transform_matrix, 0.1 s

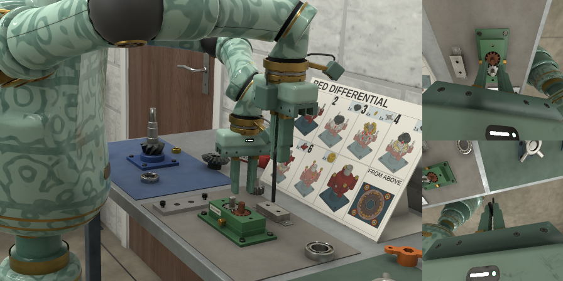R 479 -260 249, 0 1 -100, 54 -84 0, 5. L 430 -8 97, 0 0 -100, -95 -31 0, 22. Base. Camera 390 -1222 540, -2 96 -27, 100 3 3
right matrix: 0.843 0.539 0.001 0.479 0.539 -0.843 0.006 -0.260 0.004 -0.004 -1.000 0.249; gripper: 0.005
left matrix: 0.314 -0.949 -0.004 0.430 -0.949 -0.314 -0.003 -0.008 0.001 0.005 -1.000 0.097; gripper: 0.022
base: 0.000 0.000 0.000

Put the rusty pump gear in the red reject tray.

right matrix: 0.843 0.539 0.001 0.479 0.539 -0.843 0.005 -0.259 0.004 -0.004 -1.000 0.249; gripper: 0.000
left matrix: 0.312 -0.950 -0.003 0.430 -0.950 -0.312 -0.003 -0.007 0.002 0.004 -1.000 0.092
